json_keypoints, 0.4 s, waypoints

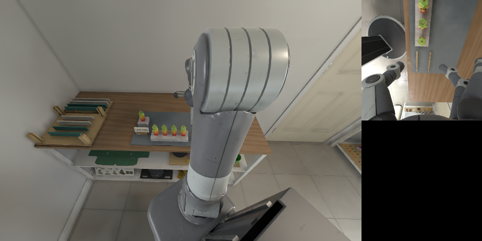R 407 -227 240, 0 0 -100, 82 -57 0, 89, tips 0 -57 176, 30 124 157, 0 55 178, -30 123 159. Base. Head -33 49. Camera 5 114 789, 55 -36 -75, -55 -84 0
{"arm": {"points": [406.3, -226.8, 360.5, 362.0, -195.6, 240.3, 451.2, -258.2, 240.6], "thumb": [0.0, -57.1, 176.1], "index": [30.3, 124.1, 157.2], "middle": [0.0, 55.2, 178.3], "ring": [-30.3, 122.6, 158.9]}, "base": [0.0, 0.0, 0.000], "head": [-0.578, 0.854]}

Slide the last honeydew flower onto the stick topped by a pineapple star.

{"done": true}
